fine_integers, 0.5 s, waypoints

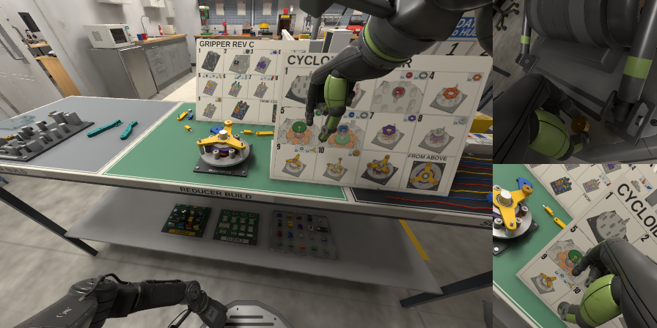R 381 -131 1051, 0 0 -100, 99 11 0, 25, tips 15 19 124, 15 75 125, 7 44 74, -10 40 66, -21 39 59. L 175 119 286, 1 -1 -100, 51 86 0, 11, tips 16 -28 124, 15 -63 126, 7 -45 63, -10 -43 56, -22 -41 51. Base. Head 0 41. Camera 105 0 1201, 75 0 -66, 0 -100 0
38066,-13089,105092,20898,23446,1,2517,1478,1901,12418,1535,7452,12518,666,4384,7370,-1008,3994,6614,-2119,3896,5935,17474,11912,28577,8216,30213,-80,1087,1554,-2786,12427,1539,-6286,12554,665,-4458,6283,-997,-4259,5608,-2179,-4127,5098,0,0,0,10,7213

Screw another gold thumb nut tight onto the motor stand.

38004,-13108,104988,20898,23449,3,2490,1483,1964,12405,1507,7542,12580,664,4386,7343,-1011,3996,6629,-2095,3899,5887,17494,11965,40622,8216,30209,-76,0,1673,-4150,12044,1740,-4967,12150,662,-4465,6282,-1009,-4285,5598,-2138,-4129,5089,1,6,4,28,7201
